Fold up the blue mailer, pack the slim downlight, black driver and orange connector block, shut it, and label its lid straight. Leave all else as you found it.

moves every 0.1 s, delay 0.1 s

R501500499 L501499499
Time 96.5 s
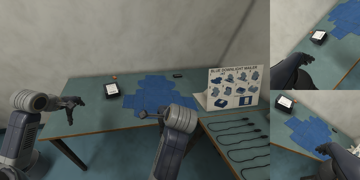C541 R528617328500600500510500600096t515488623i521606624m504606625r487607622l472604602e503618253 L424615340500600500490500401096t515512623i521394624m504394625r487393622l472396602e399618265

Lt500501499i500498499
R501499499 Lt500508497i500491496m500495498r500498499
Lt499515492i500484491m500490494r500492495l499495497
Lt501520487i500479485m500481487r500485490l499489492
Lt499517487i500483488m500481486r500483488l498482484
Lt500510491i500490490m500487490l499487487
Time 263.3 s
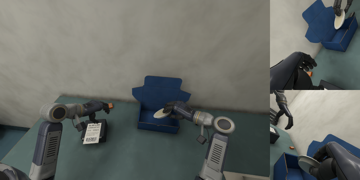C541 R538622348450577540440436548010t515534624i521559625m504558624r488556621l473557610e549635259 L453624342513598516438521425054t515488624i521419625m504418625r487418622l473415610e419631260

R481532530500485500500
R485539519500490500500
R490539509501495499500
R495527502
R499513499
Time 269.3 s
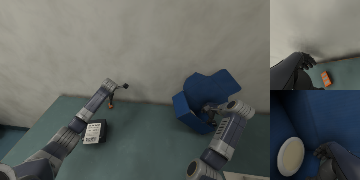C541 R604642356503600500512500599061t515508625i521585625m504585625r488585621l473588610e560627278 L452643391490599496536500407066t515494624i521413625m504413625r487413622l473413610e427612303

R489500500498500487500m500501500
R487500500498500485500
R487501500498500484500
R487502500498499484500
R488503500498499485500
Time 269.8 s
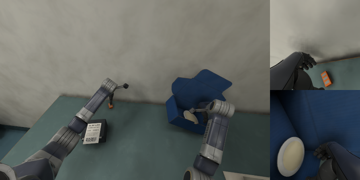C541 R600642357529596498512498599061t515508625i521585625m504585625r488585621l473588610e555630272 L452643391490599496536500407066t515494624i521413625m504413625r487413622l473413610e427612303

R489504500498500486500r500501501
R490504500498500487500
R492504500498500489500
R494505500498500490500
R495505499499501492500r500501500
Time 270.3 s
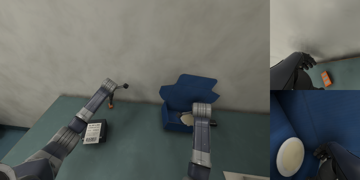C541 R595642357552585497511497599061t515508625i521585625m504585625r488585622l473588610e552633267 L452643391490599496536500407066t515494624i521413625m504413625r487413622l473413610e427612303

R495505499499501493500
R497505499498500494500
R498504499498500495500
R497503499499500496500m500499500r501500500
hold
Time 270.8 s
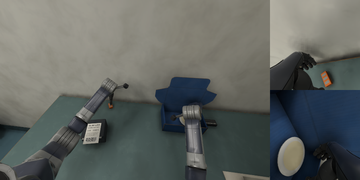C541 R593643357563578495511497599062t515508625i521585625m504586625r486586622l473588610e551634264 L452643391490599496536500407066t515494624i521413625m504413625r487413622l473413610e427612303

R498500499499500499500
R499496499r502499500
R500489499
R500480499r500499500
R500481499
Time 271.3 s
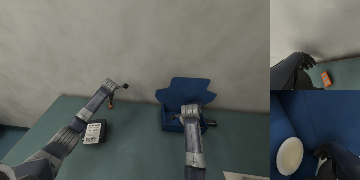C541 R592640357564577495511498599061t515508625i521585625m504585625r488586622l473588610e551634264 L452643391490599496536500407066t515494624i521413625m504413625r487413622l473413610e427612303

R500490499
hold
hold
hold
R488498501501500510500t500508500i500492500m500495500r500492500l500493500 L499517498
R476495504502499521500t500510500i500490500r500490500l500489500 L499534498t500496500i500504500m500503500r500503500l499500499
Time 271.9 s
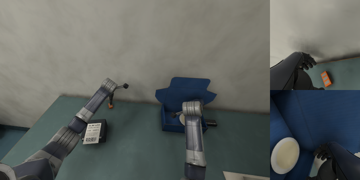C541 R592636357564577495511498599061t515508625i521585625m504585625r488586622l473588610e551633266 L452643391490599496536500407066t515494624i521413625m504413625r487413622l473413610e427612303

R471493505502499525500t500509500i500495500m500495500r500495500 L499533498t500494500i500503500m500501500l499501499
R474497505501499525500t500503500i500496500m500495500r500496500l500498499 L500521499t500497500i500503500m500503500l499499499
R485510502502499525500t500498500i500499500m500498500l500499500 L500513499t500494500i500503500l499498499
R497524500502499525500t500503499i500496499 L500507499t500496500i500504500m500504500r500504500l499497498
R504534498502500523500t500502500i500499500m500497500 L500503499t500495500i500505500m500505500r500505500l499497498
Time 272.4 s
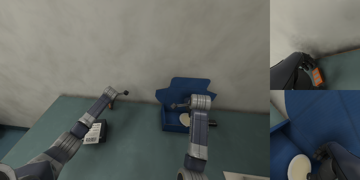C541 R578637360525597498510500600044t515517625i521576625m504577625r488576622l473578609e550630272 L452657391490599496536500407058t515489624i521417625m504416625r487416622l473417611e429616299

R506536498503500520500t500506499i500497499m500498499 Lt500496500i500505500m500505500r500505500l499497498
R504527499502500512500t500500501i500501500m500498500 Lt500496500i500505500m500505500r500505500l499497498
R502515500t500499500m500499500 Lt500496500m500505500r500505500l499497498
R500508499 Lm500505500r500506500l499497498
R499505499 Lt500496500i501505500m500505500r500506500l499492498
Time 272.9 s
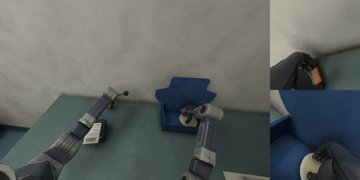C541 R579653360496600500510500600040t515520625i521574625m504575625r488575622l473577610e551632269 L451657392490599497536501407047t515483624i520418625m504423625r487423622l473417611e428617299

R496503499 Lt500501500i501501500m500501500r500506500
R491503500 L501501498t500494499i500503500m500501499r500501500
R483503501 L501498498t500488498i500506500m500503499
R477503501 L501492499t501483497i500510499m500505499
R474503501 L500479499t500486497i500507499l500501500
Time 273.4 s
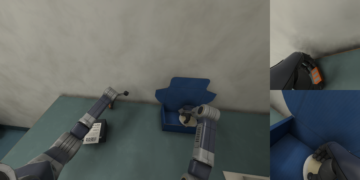C541 R575653361497600501510499600040t514519624i521575625m504574625r488575622l473577610e550632268 L452657391490599496536500407043t516480624i521421625m504424625r487428622l472410609e428617299

R472502501 L499467499t500485497i500508499m501510498r500502500e495490508
R473502501m500502501 L499462497500502500500e493489508
R476500501 L498464494500504499500l500501500e492492504
R482499501 L494469485500508498500l500502501e487500494
R489498500 L489473476501513496500e481507484
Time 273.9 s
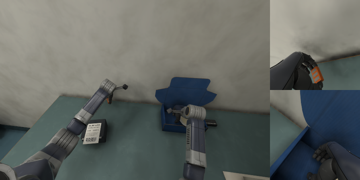C541 R561654362497600500510500600041t515519624i521575625m504575625r488575622l473577610e548633265 L451642390491600497533500406040t516479624i521424625m504424626r487430622l472411609e426613301

R494494499 L488476472501516495500
R498491499 L488477472500517496500l500499500
R501494499 L488477473500516496500
L489478475500515496500
R501499499 L494486484500509498500
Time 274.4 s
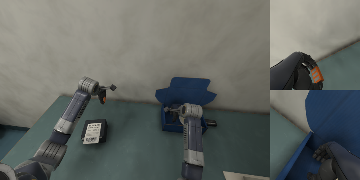C541 R558652362497600501510500600041t515519624i521575625m504575625r488575622l473577610e547633266 L446629378497600500508500400040t516479624i521424625m504424626r487430622l472412610e416617291

L498495494500503499500
hold
hold
R508490493503490498500t500495500i500505500m500505500r500505500l500505500
R516482486506481497500t500487500i500513500m500513500r500513500l500513499
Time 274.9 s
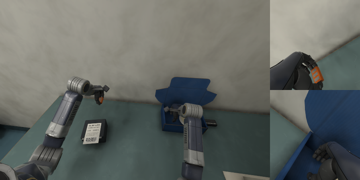C541 R558652362497600500510500600041t515519624i521575625m504575625r488575622l473577610e547633266 L444625372500600500497500400040t516479624i521424625m504424626r487430622l472412610e414618289

R518485486506477498500t500484500i500516500m500516500r500516500l500514499
R515492490504476500500e507497508
R513494493502475501500
R512495493502475501500l500502499
R513495493503476501500t500491500i500509500m500509500r500509500l499508496
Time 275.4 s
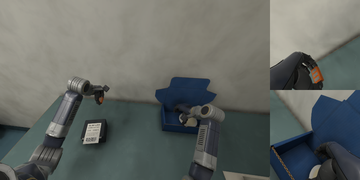C541 R566645357497600508468492594074t515503624i521591625m504592625r488592622l473592608e551632268 L444625373500600500497500400040t516479624i521424625m504424626r487430622l472412610e414618289

R514496492503476502500t500486499i500514499m500514500r500513500l499511495
R514498491503475502500i500511499r500512500
R514499491503475503500l500504498
R514499491502476503500l500502499
R514502492502476502500t500498499i500502499m500502499r500502499l500503498
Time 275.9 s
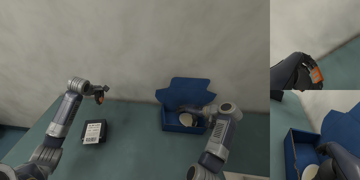C541 R573644353489599510429485569096t515489623i521605624m504605625r488605622l472603603e560628276 L444625372500600500497500400040t516479624i521424625m504424626r487430622l472412610e414618289

R512513493502478502500r500502499
R509524493501481501500t500497498i500504498m500504498r500504498l500504497
R504523495500487499500i500503499m500503499l500504497
R500517498499493498500t500499500i500501500m500501500r500501500l500503498
R499510502500496499500t500496498i500504498m500503498r500504498l500504497
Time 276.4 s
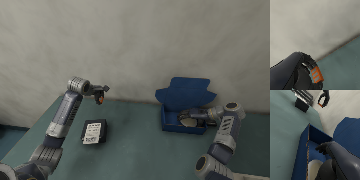C541 R578652349483598507409481538096t515486622i521608622m504609624r487609620l473605602e568623281 L444625372500600500497500400040t516479624i521424625m504424626r487430622l472412610e414618288

R500505506500497499500t500495497i500505497m500505497r500505497
R500502509500496499500t500494496i500506496m500506496r500506496l499508494
R499502510500494500500m500504498r500503498l499504497
R497501511500494500500t498495497i500505497m500505497r500505497l499507495
R495500511501494500500t500495497i500505497m500505497r500505497
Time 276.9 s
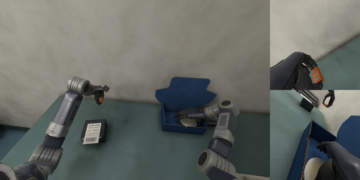C541 R578656353483598505406483529096t515479618i521614619m504615620r487615617l473608600e571619285 L444625372500600500497500400040t516479624i521424625m504424626r487430622l472412610e414618289

R491500510501493500500t500493496i500506496m500506496r500506496l499510492
R488501508500493500500t497494495l499507494
R484501505500493500500t498496496r500502498
R481500503500494500500
R480499502500496500500
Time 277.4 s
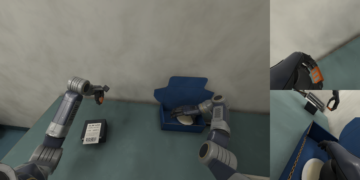C541 R573656358483599503403483517096t514468611i521621614m503622616r487622612l472618592e572614290 L444625372500600500497500400040t516479624i521424625m504424626r487430622l472412610e414618289

R480499502
R483500501t499503501
R485500501
R481500501t499503502
R474500502t499503502 Lt499485497m500510497l500498499
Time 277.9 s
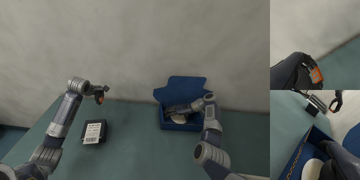C541 R563656360483599502402483514096t515469610i521621614m503622616r487622612l471618591e567616290 L444625372500600500497500400040t516479624i521424625m504424626r487430622l472412610e414618289

R468500503t499502501
R464500503t499500500
R462499503t499498499
R461499503t500497498m501501499
R461499503t501499500
